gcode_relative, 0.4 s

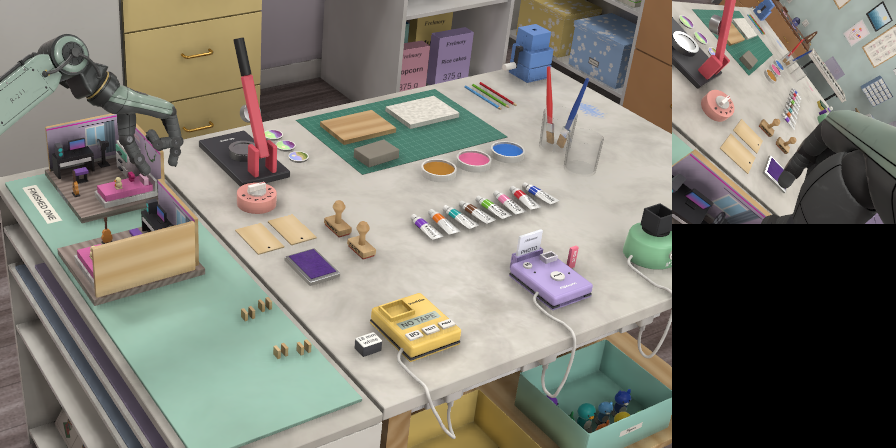R 558 228 978, 16 -25 -96, 98 18 11, 19, tips 19 29 149, 20 83 150, 8 52 90, -13 48 80. Camera 251 -1519 1951, 30 79 -53, 95 -32 5

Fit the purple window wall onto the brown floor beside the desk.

G91 G1 X-18.7 Y-7.8 Z28.3 A0.0 B0.0 C0.0 S21.0
